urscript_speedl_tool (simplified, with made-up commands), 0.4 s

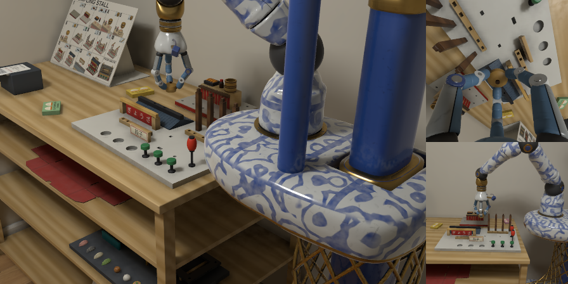R -111 484 1401, -1 100 -1, -95 -1 30, 33, tips 0 -23 146, 22 13 146, -21 13 146. Base. Camera 647, 1 43 90, 100 -1 0

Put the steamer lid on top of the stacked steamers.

speedl(in_tool([-0.204, -0.090, -0.038, 0.00, 0.00, 0.00]), a=5)
rq_move(223)
set_thumb([0.000, 0.000, 0.000])
set_index([0.000, 0.000, 0.000])
set_middle([0.000, 0.000, 0.000])
set_base([0.000, 0.000, 0.000])
